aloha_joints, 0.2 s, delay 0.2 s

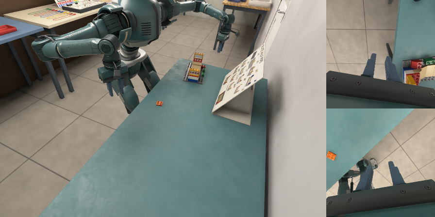R joints 121 106 -111 130 -90 102 42, 268 -423 151, 0 0 -100, -28 -96 0, 38. L joints 91 83 -96 105 -91 86 22, 390 443 103, -1 0 -100, 0 -100 0, 23. Torso joints 320. Base. Camera 804 -833 632, -42 62 -66, 80 60 5
[1.595, 1.452, -1.673, 1.830, -1.588, 1.503, 0.380, 0.21, 2.114, 1.852, -1.933, 2.274, -1.577, 1.786, 0.730, 0.35, 0.320, 0.000, 0.000, 0.000]

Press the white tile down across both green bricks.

[1.595, 1.453, -1.673, 1.830, -1.588, 1.503, 0.379, 0.21, 2.114, 1.852, -1.933, 2.274, -1.577, 1.786, 0.730, 0.35, 0.320, 0.000, 0.012, -0.050]
